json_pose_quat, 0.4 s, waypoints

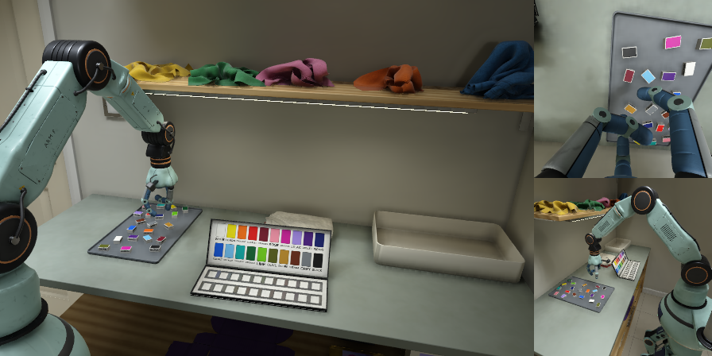R 526 -46 931, -2 0 -100, 39 92 -1, 45, tips 0 28 102, 27 16 146, -27 16 146. Base. Camera -494 -592 1476, 91 20 -36, 22 -98 2
{"arm": {"position": [0.526, -0.046, 0.931], "rotation": [0.007, -0.201, -0.980, 0.003], "gripper": 0.045, "thumb": [0.000, 0.028, 0.102], "index": [0.027, 0.016, 0.146], "middle": [-0.027, 0.016, 0.146]}, "base": [0.000, 0.000, 0.000]}

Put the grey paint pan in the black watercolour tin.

{"arm": {"position": [0.588, 0.019, 0.901], "rotation": [0.001, -0.267, -0.964, 0.001]}}
